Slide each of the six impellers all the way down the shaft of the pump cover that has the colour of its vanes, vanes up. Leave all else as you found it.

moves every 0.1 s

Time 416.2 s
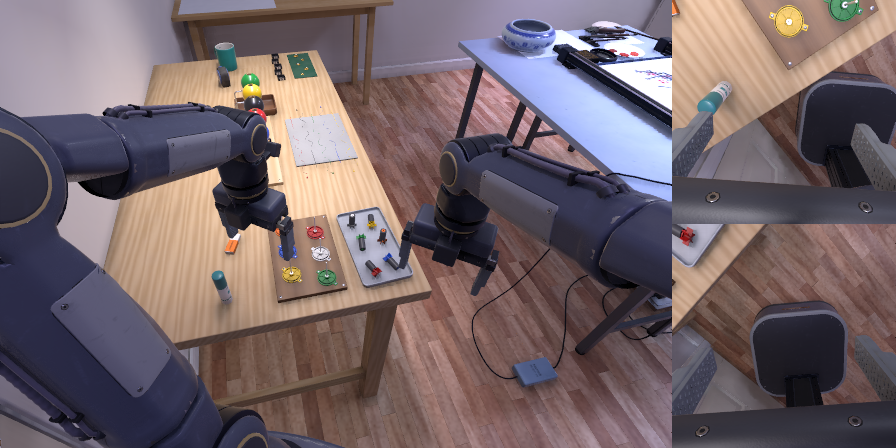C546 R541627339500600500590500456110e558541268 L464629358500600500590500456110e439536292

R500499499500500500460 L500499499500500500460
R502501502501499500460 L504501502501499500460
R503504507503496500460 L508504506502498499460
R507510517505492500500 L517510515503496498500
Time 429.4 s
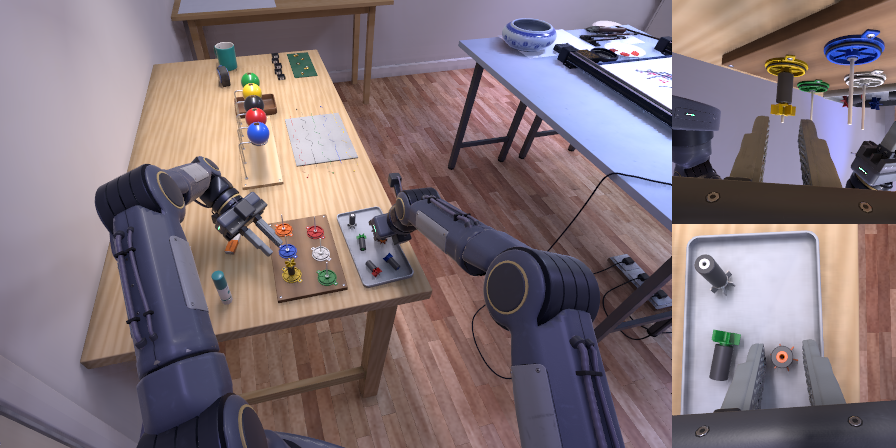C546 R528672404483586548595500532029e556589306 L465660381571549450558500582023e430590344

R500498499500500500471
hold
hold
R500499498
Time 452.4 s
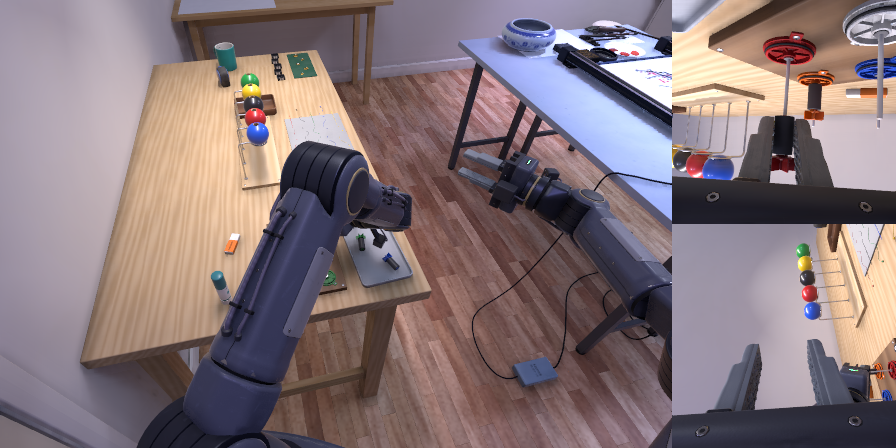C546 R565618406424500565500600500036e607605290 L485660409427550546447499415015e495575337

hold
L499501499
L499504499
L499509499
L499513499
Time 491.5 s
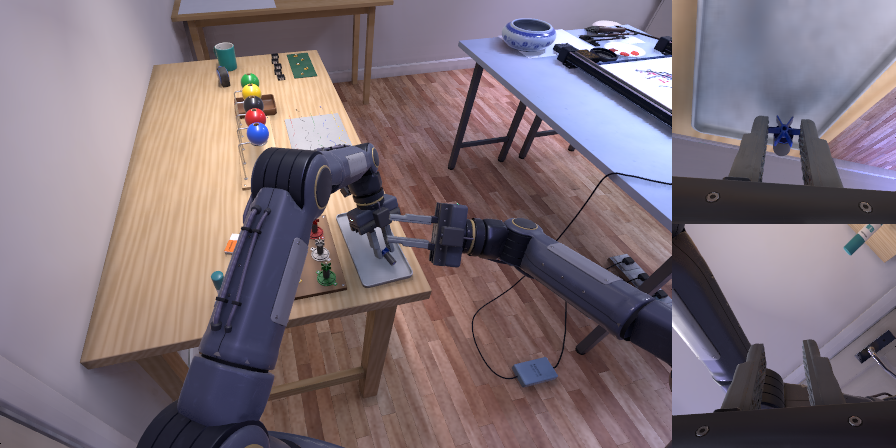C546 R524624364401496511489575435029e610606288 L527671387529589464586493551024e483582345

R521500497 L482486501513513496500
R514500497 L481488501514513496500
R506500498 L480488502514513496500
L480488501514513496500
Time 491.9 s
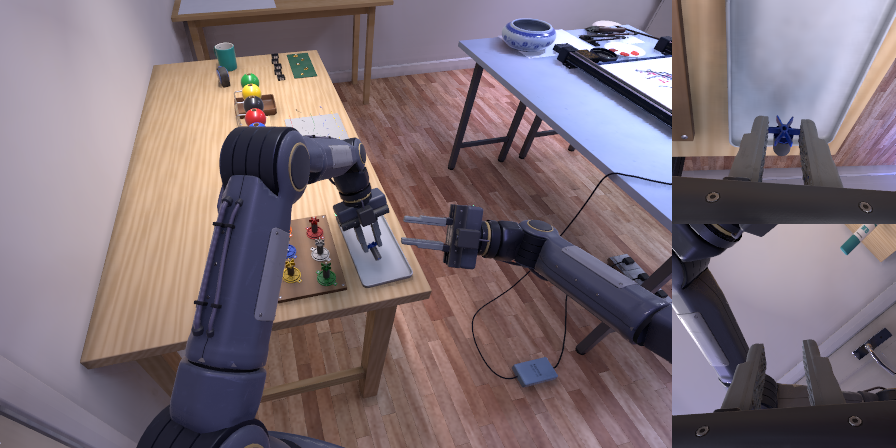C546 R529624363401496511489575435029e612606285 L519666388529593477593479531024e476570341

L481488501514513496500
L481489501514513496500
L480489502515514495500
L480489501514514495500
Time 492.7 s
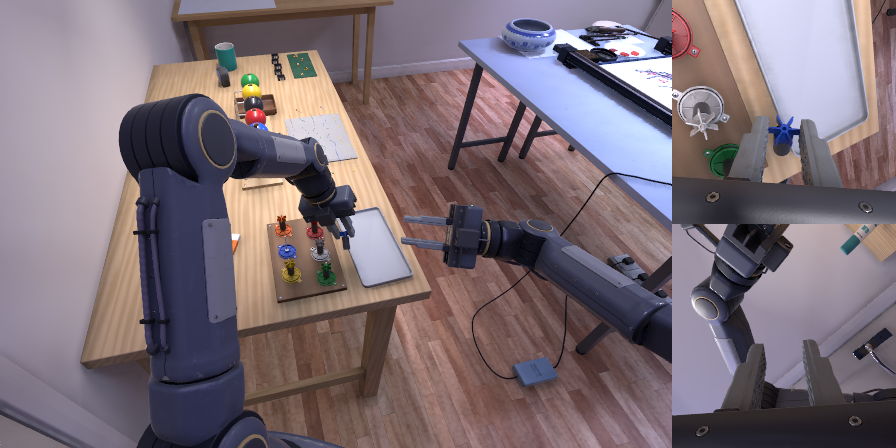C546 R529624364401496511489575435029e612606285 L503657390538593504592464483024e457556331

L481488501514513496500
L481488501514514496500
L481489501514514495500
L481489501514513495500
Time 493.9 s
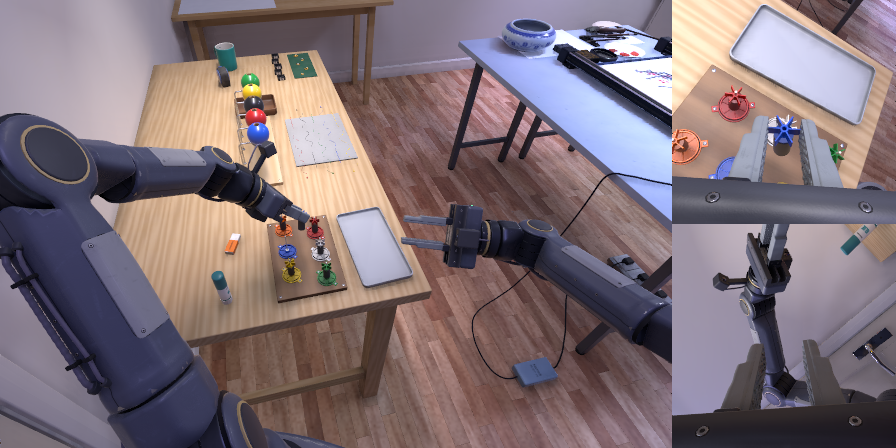C546 R529624364401496511489575435029e613606286 L480643393564572527556481419024e425554316

L481490501514513496500
L481492500514514496500
L483499500514513495500
L485508500513511495500
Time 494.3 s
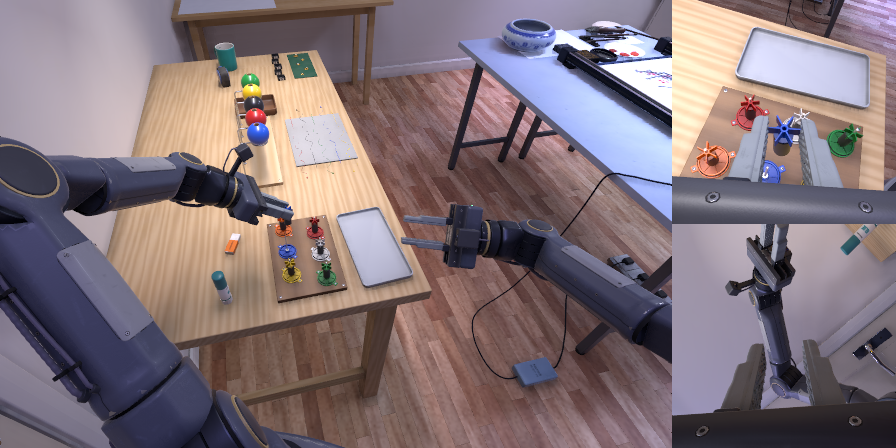C546 R529624364401496511489575435029e612606286 L472642393573562527539495408024e417559314

L488518500509508497500
L493522500506506499500
L498519499
L499514499
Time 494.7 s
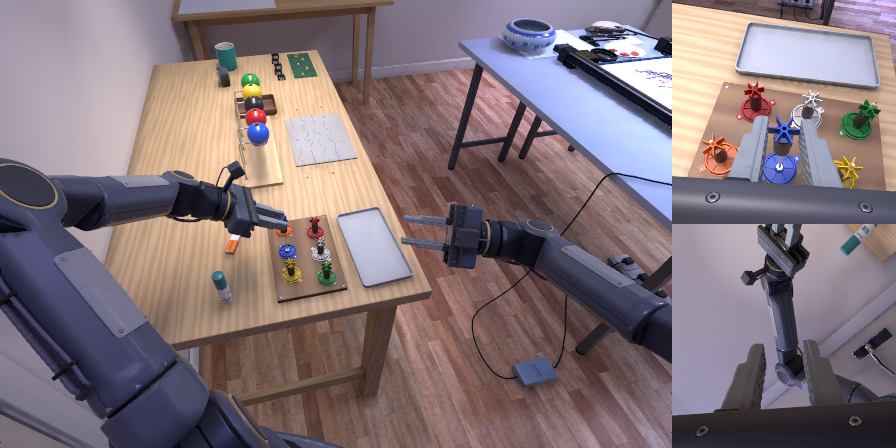C546 R529624364401496511489575435029e613606286 L469650394577559526532501405024e411567317

L500506499
hold
L501499499
hold
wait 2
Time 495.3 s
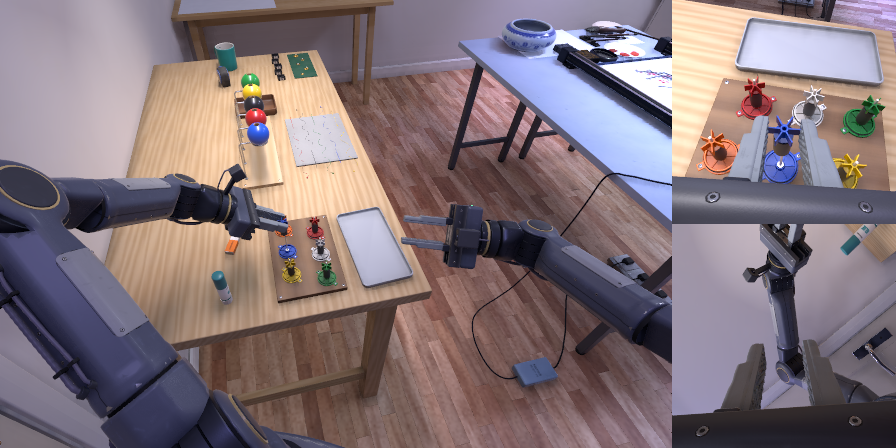C546 R529624364401496511489575435029e613606286 L469652394576559526532501405024e410569318

L501500498500500499500
L502502498
L501503498
L501503499
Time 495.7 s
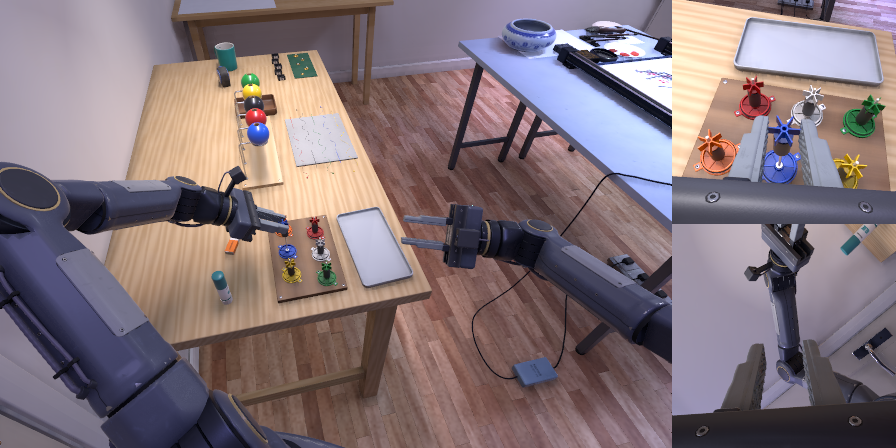C546 R529624364401496511489575435029e613606286 L470653394577558526532501405024e410569318

L500505499
L501505499
L500503499
hold
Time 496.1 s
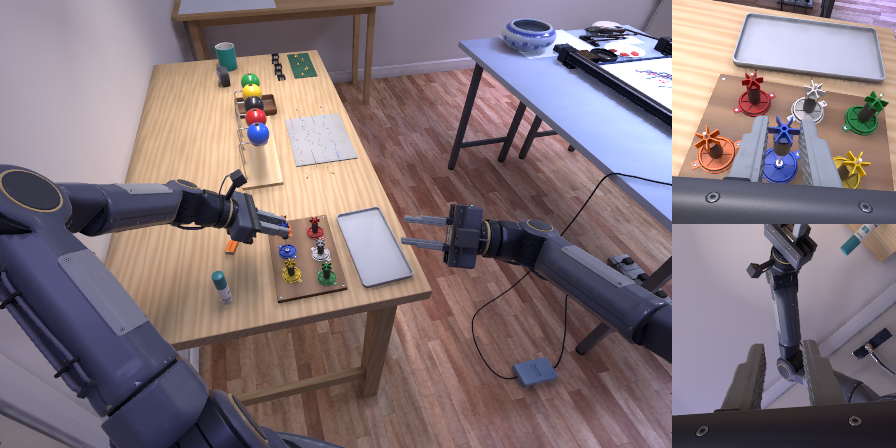C546 R529624364401496511489575435029e613606286 L470655394577558526532501405024e409571319

L500499499
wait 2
L500501499
L500504499
L500508499
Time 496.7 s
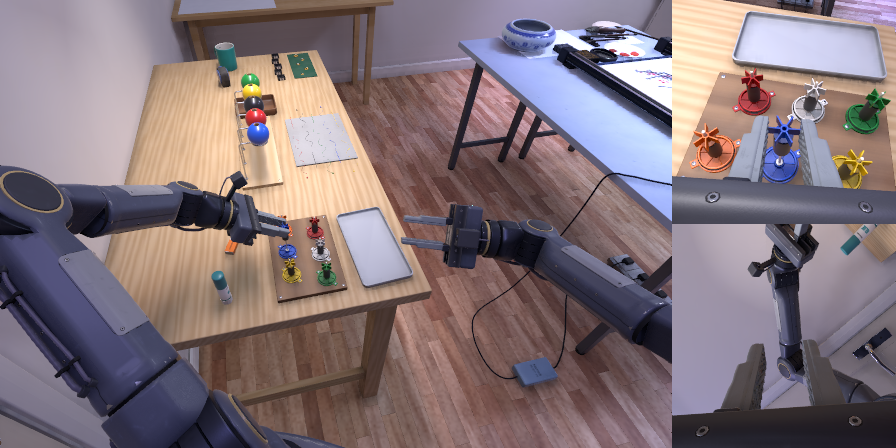C546 R529624364401496511489575435029e613606286 L470656394577558526532501405024e409572319

L500512499
L500514499
L500515499
L500515499
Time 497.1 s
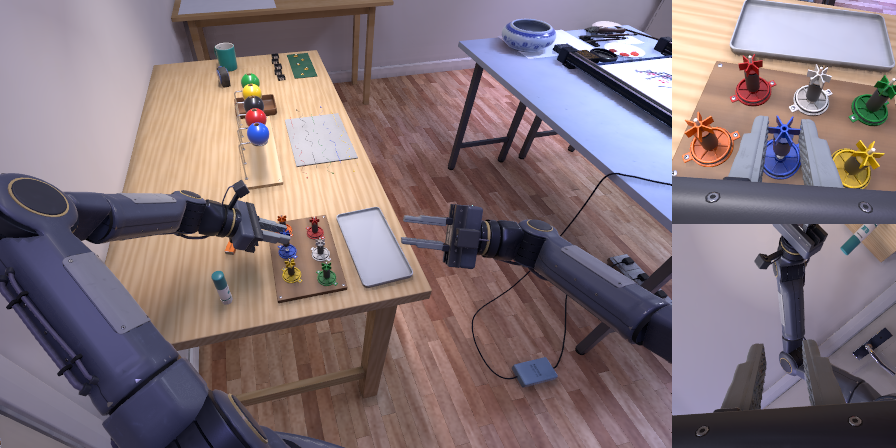C546 R529624364401496511489575435029e612606286 L470661394577558526532501405024e408576321

L500514499
L500510499
L500506499
hold
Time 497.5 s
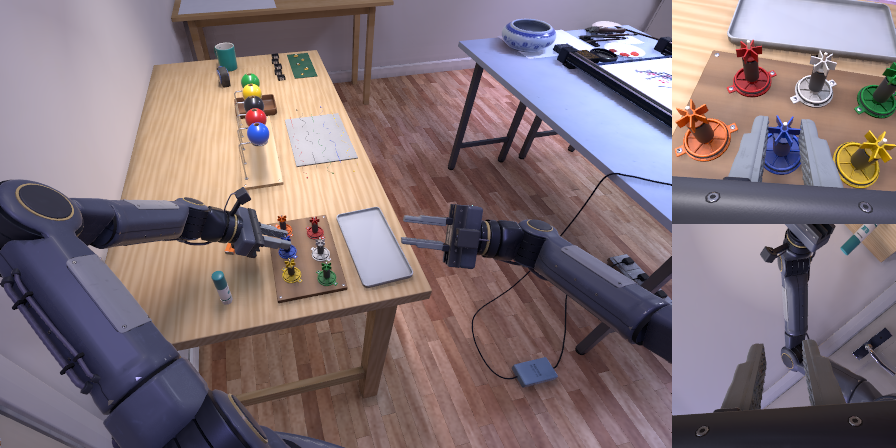C546 R529624364401496511489575435029e613606286 L470666394577558526532501405024e407579323

hold
hold
L500501499500500500514
hold
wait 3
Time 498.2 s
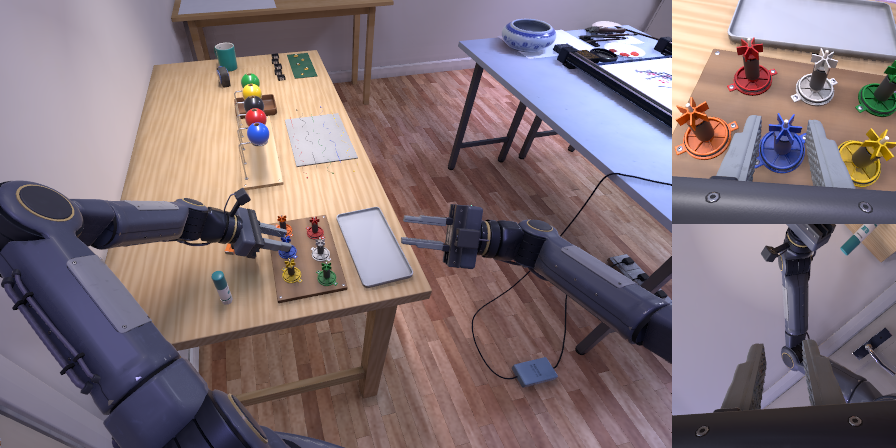C546 R529624364401496511489575435029e613606286 L470667394577558526532501405038e406580323

hold
hold
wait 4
L501498499
hold
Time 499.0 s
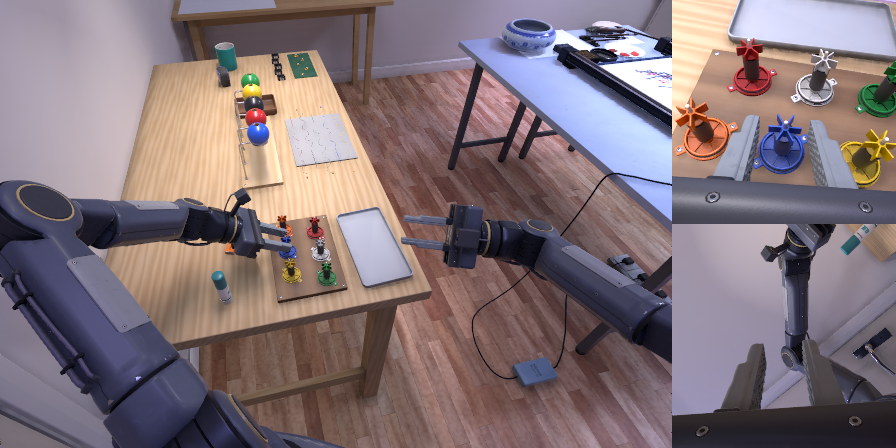C546 R529624364401496511489575435029e613606286 L470666394577558526532501405038e407580323

hold
L501499498
hold
L500498498
L495491498
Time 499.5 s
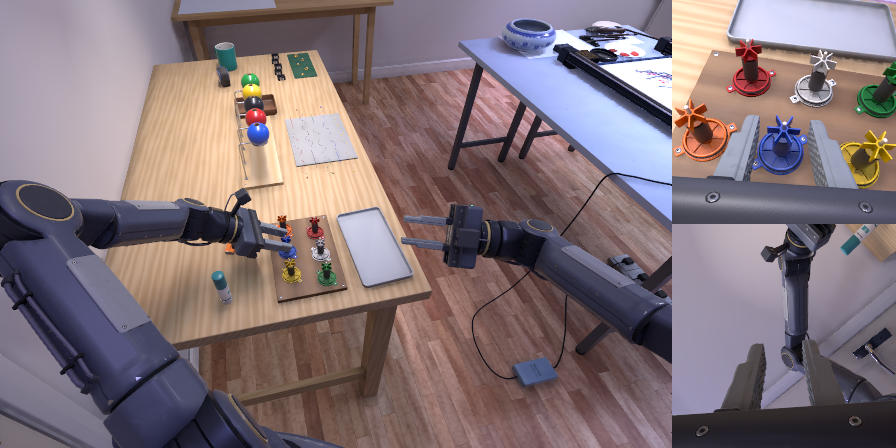C546 R529624364401496511489575435029e613606286 L470666394577558526532501405038e407579323

L489481497
L483469497
L480460499
L480456502
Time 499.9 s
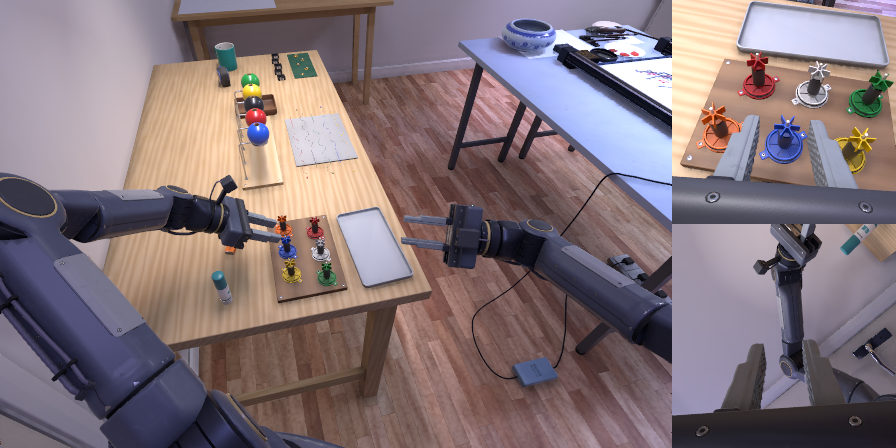C546 R529624364401496511489575435029e613606286 L464655393577558526532501405038e407572317

L482456504
L486466503
L491478501
L496489500500500500500
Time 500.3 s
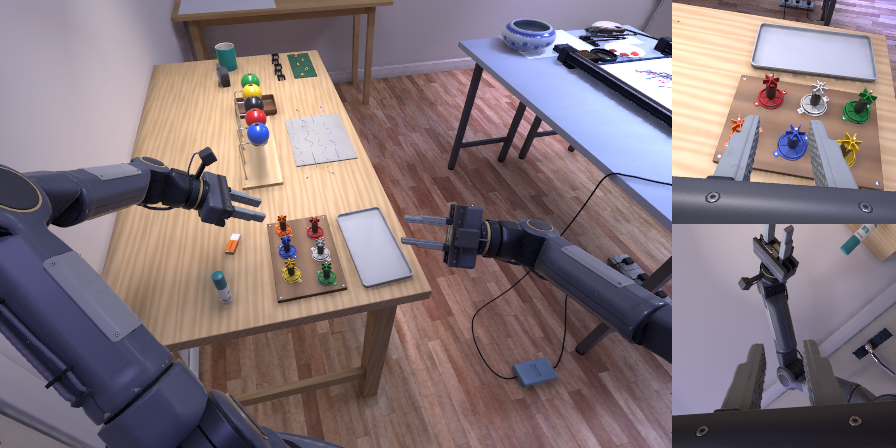C546 R529624364401496511489575435029e613606286 L457641395577558526532501405038e410565313

hold
hold
hold
hold
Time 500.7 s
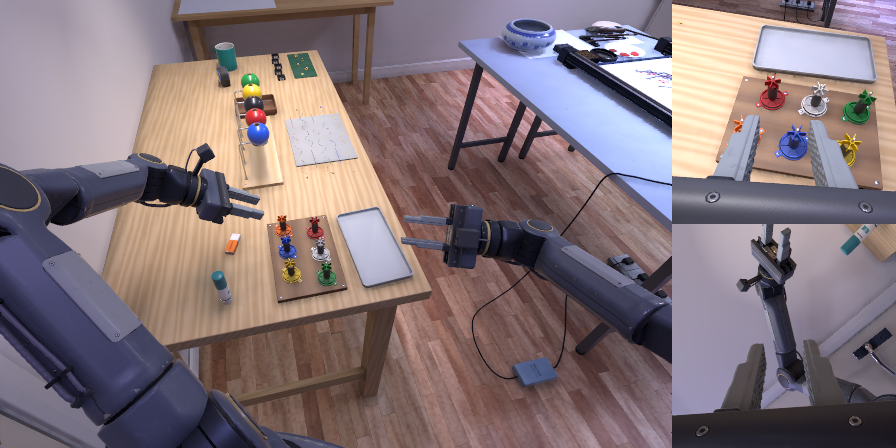C546 R529624364401496511489575435029e613606286 L457640395577558526532501405038e410564313

hold
hold
hold
hold
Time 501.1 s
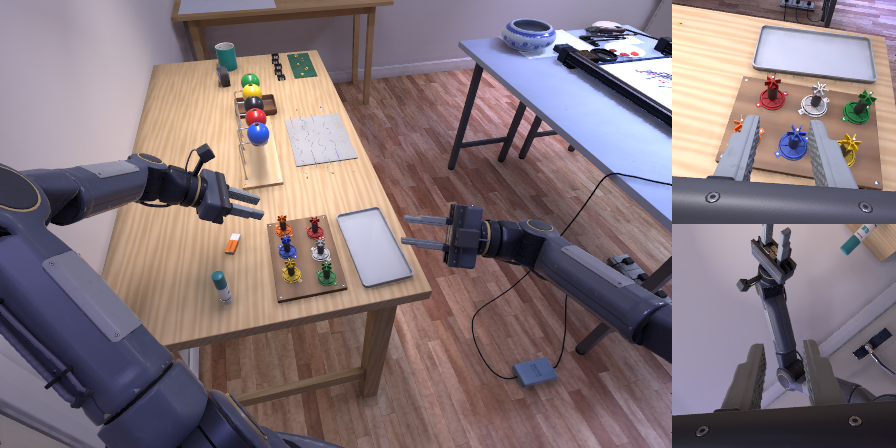C546 R529624364401496511489575435029e613606286 L457641395577558526532501405038e410564313

hold
hold
hold
hold
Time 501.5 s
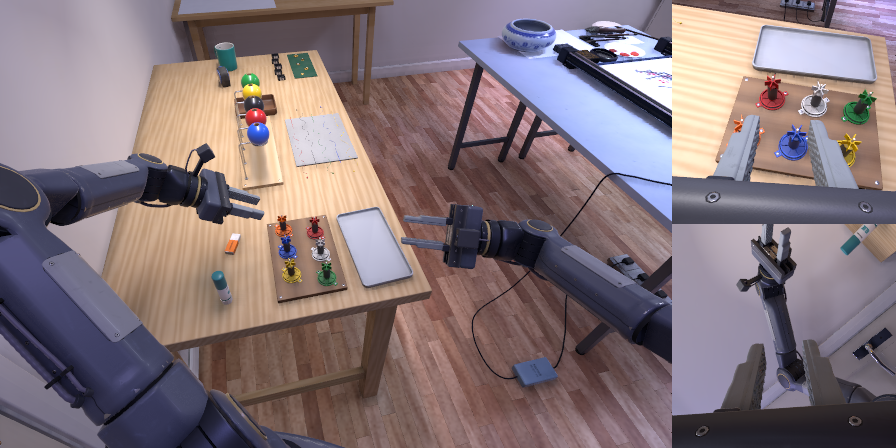C546 R529624364401496511489575435029e613606286 L457641395577558526532501405038e410564313

done
